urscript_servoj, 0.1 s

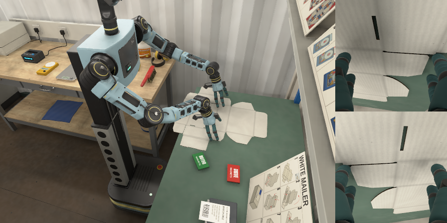R joints 45 3 -72 60 28 -60 -28, 545 26 888, 38 11 -92, 1 99 13, 112, tips 18 -67 131, 19 66 131, -19 66 131, -19 -66 131. L joints 24 36 -33 73 47 -57 -82, 562 290 888, 37 -16 -92, 12 98 -13, 112, tips 18 67 131, 19 -66 131, -19 -66 131, -19 66 131. Torso joints 874. Base. Camera 563 -888 1846, -22 71 -67, 97 25 -6
servoj([0.7809, 0.0604, -1.2568, 1.0465, 0.4894, -1.0504, -0.4935]) # right
rq_move(0) # right
set_thumb([0.018, -0.067, 0.131]) # right
set_index([0.019, 0.066, 0.131]) # right
set_middle([-0.019, 0.066, 0.131]) # right
set_ring([-0.019, -0.066, 0.131]) # right
servoj([0.4250, 0.6234, -0.5769, 1.2773, 0.8214, -0.9987, -1.4318]) # left
rq_move(0) # left
set_thumb([0.018, 0.067, 0.131]) # left
set_index([0.019, -0.066, 0.131]) # left
set_middle([-0.019, -0.066, 0.131]) # left
set_ring([-0.019, 0.066, 0.131]) # left
set_torso([0.874])
set_base([0.000, 0.000, 0.0000])

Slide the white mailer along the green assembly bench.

servoj([0.7470, 0.1265, -1.2404, 1.1719, 0.5579, -1.1378, -0.5094]) # right
set_thumb([0.019, -0.066, 0.131]) # right
servoj([0.3776, 0.6626, -0.5838, 1.3833, 0.8260, -1.1048, -1.3504]) # left
set_thumb([0.019, 0.066, 0.131]) # left
set_base([0.000, 0.000, 0.0001])
